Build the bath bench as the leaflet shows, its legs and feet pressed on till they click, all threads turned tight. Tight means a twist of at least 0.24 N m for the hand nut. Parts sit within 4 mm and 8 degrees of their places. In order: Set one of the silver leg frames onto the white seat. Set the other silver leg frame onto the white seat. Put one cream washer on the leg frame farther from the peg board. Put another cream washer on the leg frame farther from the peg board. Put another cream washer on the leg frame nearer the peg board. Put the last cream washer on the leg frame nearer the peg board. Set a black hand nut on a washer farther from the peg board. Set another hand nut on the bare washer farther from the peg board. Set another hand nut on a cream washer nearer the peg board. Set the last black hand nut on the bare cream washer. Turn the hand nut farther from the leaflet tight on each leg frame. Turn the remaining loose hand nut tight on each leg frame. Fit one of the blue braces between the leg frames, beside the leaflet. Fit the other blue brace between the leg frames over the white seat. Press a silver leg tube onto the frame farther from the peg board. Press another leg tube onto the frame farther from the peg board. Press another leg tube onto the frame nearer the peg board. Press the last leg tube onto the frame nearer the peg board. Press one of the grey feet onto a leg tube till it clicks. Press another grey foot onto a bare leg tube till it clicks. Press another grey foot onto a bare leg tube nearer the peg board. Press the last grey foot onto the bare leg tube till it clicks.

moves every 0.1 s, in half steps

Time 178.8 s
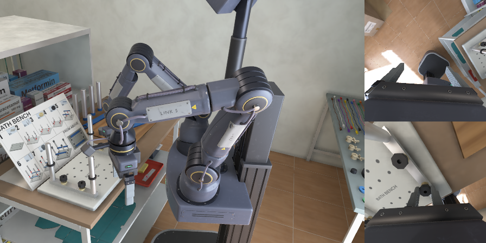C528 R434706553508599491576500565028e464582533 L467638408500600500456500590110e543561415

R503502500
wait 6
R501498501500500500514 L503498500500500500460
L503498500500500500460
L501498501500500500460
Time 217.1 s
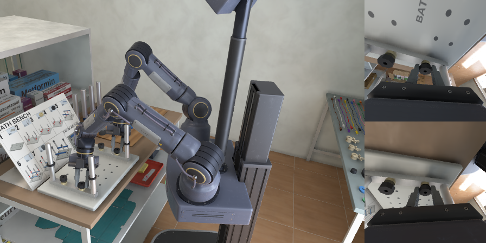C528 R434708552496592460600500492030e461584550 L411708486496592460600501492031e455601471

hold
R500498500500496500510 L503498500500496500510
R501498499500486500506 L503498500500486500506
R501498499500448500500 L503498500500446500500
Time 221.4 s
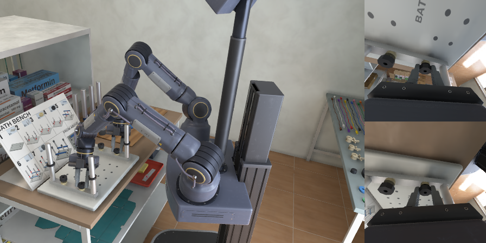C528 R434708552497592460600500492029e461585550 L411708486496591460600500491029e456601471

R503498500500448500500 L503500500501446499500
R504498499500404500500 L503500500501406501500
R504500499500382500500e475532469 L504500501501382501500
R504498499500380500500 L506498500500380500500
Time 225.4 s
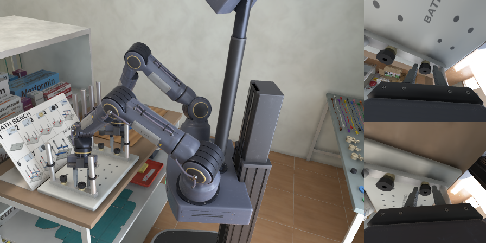C528 R434708552506592460599500516036e460586549 L411708487506592460599501516038e455603472

R504500499500386500500 L504500499503386500500
R504498501501380499500 L504498499501380499500
R504498501501382499500 L506498500500382500500
R504498501500382500500e489518455 L506498500500382500500
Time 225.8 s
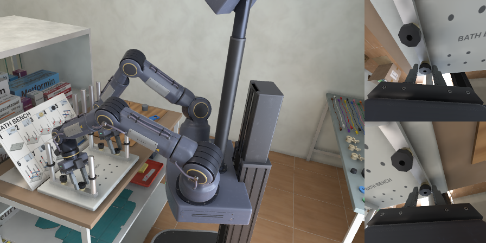C528 R435708553534592479553500585036e456591543 L412708487534592479553500585037e450611468

R504500501500380500500 L504498501500380500500
R503498500501378501500 L501498501500378500500
R501498501501382501500 L503500503501380501500
R501498501500388500500 L501498501501386501500
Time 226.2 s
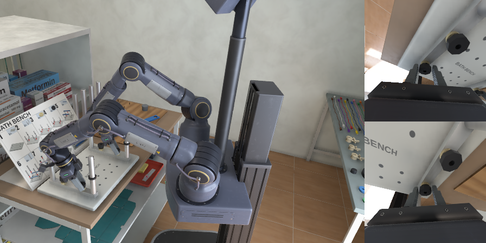C528 R435708553537592512469500595036e457591533 L412708487538592512469500595037e448609458

R501498501501426499500 L501498499500426500500
R501498501500472500500 L500498500500472500500
hold
hold
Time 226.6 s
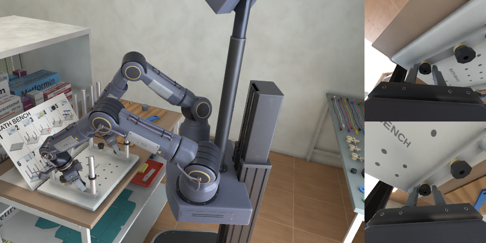C528 R435708553534592520449500586036e459590530 L411708487534592521449500586037e449606454

R501500499500504500488 L503498500500504500488
R503498497500510500500 L503498500500510500500
R503498500500528500500e493510501 L503500500500528500500
R503498500500546500500 L504500499500548500500
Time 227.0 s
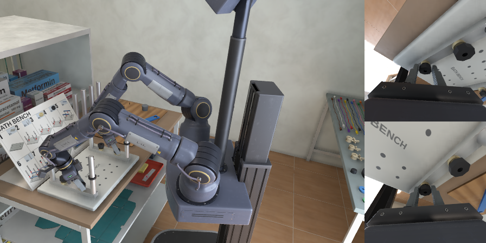C528 R435708553537592515461500592031e458590530 L412708487537592516461500592032e449607455

R503500500500556500500 L503500497500556500500
R503500500500558500500 L501498499500558500500
R503500500500558500492 L501498499500558500500
R501500499500558500500 L501498499499558501492
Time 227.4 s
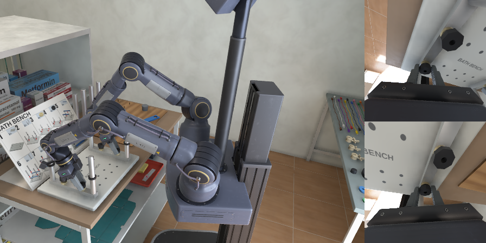C528 R435708553540592499501500600030e456592535 L412708487540592500501500600031e448611460

R501500499500558500500 L501498499499558501500
R501500499500556500500 L501498499500556500500
R501500499500544500500 L501498499500546500500
R501500499500528500500 L501498499500528500500
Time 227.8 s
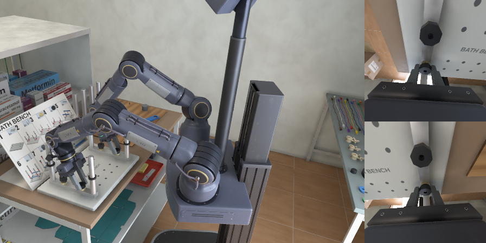C528 R435708553537592486534500594030e456592539 L411708487537592486535500594030e449612465

R501500499500522500500 L503498500500520500504
R501500499500522500500 L503498500500518500500
R501498499500500500500 L501498499500500500500
R501498499500492500500 L501498499500494500504
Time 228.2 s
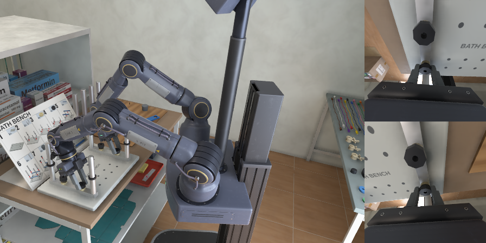C528 R435708553537592484540500592030e456592541 L412708487536592483541500591029e449612466

hold
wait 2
R501498499500506500500 L501498499500504500500
R501500499500512500500 L500498500500510500500
hold
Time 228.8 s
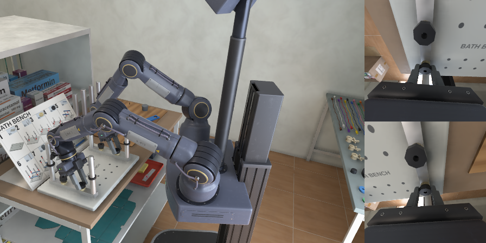C528 R435708553536592483541500591030e456592541 L411708487536592483543500590029e449612466

hold
hold
R501500499501504501512 L501498499500504500513
hold
hold
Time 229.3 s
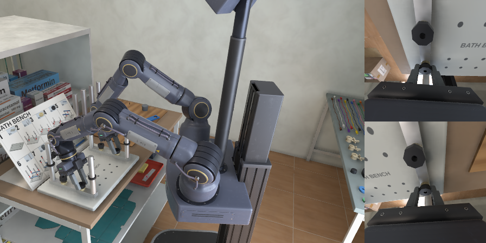C528 R435708553536592483543500590037e456591541 L411708487536592482545500590037e449612466

hold
R503486500 L503486500
R503462500 L503464500
R500454500499494504500 L500456500501492504500
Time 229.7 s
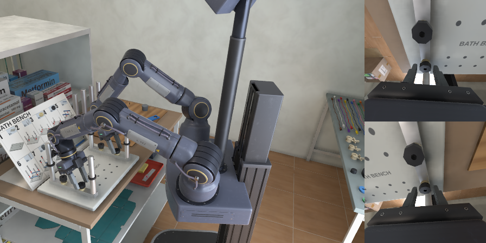C528 R435705553535592483544500590042e457589541 L411705487536592482545500589042e450610466

R496470501500480511500 L499470501501480513500
R490486504500468517500 L494486503500470517500
R483492505500466520500 L490492504500466520500
R480494508500466520500 L484494507498464521500
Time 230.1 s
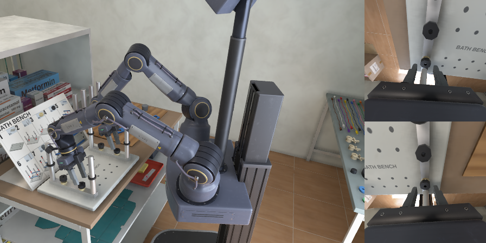C528 R433701554528595488527504596042e461584541 L410701487529595488528504596042e452603464

R473494510500466520500 L480494508498464521500
R469494511498464521500 L477494508500464520500
R470494512498466521500 L474494508500466520500
R470492512500466520500 L473496507500466520500
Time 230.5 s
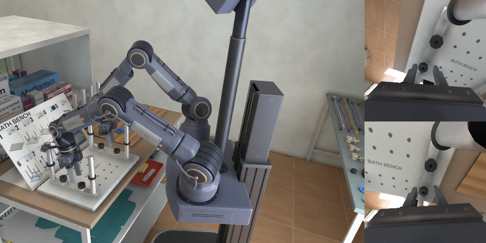C528 R427700556517598493501507600042e464581544 L405700489517598493502507600042e454600465

R470492512500466520500e506494511 L472498508498464521500
R469494511500466520500 L470496507500466520500
R470494512498466521500 L469494508498466521500
R470494510498466521500 L467494507498466521500
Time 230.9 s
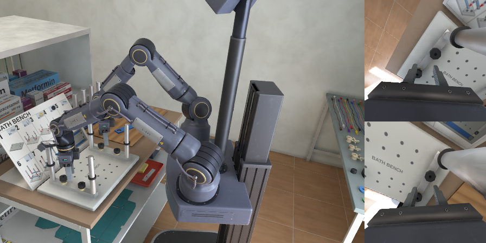C528 R420699558504600495476506597042e465580548 L398700491504600494476506597042e456598467

R472494508500466520500 L467496512500466520500
R472496505500466520500 L466494511500464520500
R474498505500466520500 L466494511498464521500
R483498503500474517500 L473494510500474517500
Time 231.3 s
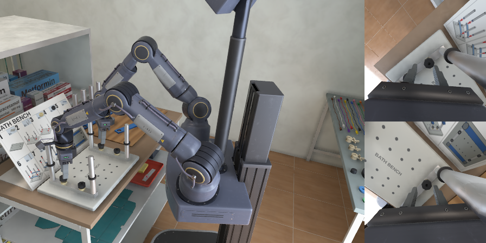C528 R414699560491599494452501588042e467579554 L391699493492599493451502587042e458598473

R494498500500488508500 L487496504501488510500
hold
L501498499
hold
hold
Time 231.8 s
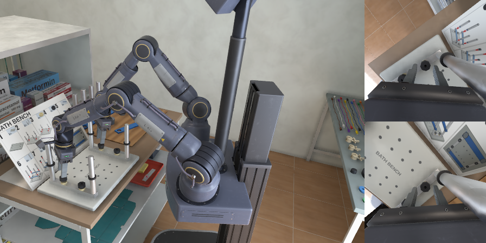C528 R413699560488599493447500585042e467578556 L389699494488599493447499585042e458598474

hold
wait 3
R503516500 L503516500
R503534500 L503534500499502499500
R503542500 L503544500
